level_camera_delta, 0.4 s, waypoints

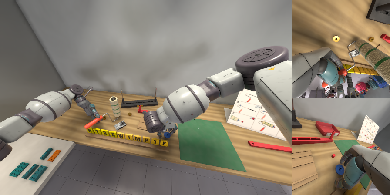R 132 604 374, 2 100 2, 90 -2 44, 61, tips 21 17 153, 30 99 155, 6 99 155. L -327 524 441, 75 6 -66, 4 -100 -5, 21, tips 21 -36 153, 30 -77 154, 6 -78 154. Base. Camera 1450, 0 62 79, 100 0 0

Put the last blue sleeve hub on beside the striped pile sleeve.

R512512502500500500501t500500500i500500500m500501500 L500500500500500499486t505468488i499521492m501511496 B500499500
